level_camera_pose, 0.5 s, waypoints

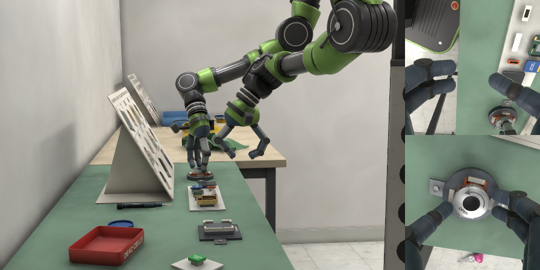R -14 316 1514, 0 100 0, -37 0 93, 46, tips 0 -32 145, 12 31 146, -12 31 146. L 99 263 1332, 0 100 0, -100 0 -5, 34, tips 0 26 129, 12 -25 131, -12 -25 131. Base. Camera 356, 0 15 99, 100 2 0
R497579629500600500463500593046t500500500i500500500m500500500 L525566583500600500400500495034t500500500i500500500m500500500 B500500500

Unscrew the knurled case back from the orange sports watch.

R497579629500600500468500595047 L525566583500600500400500495035
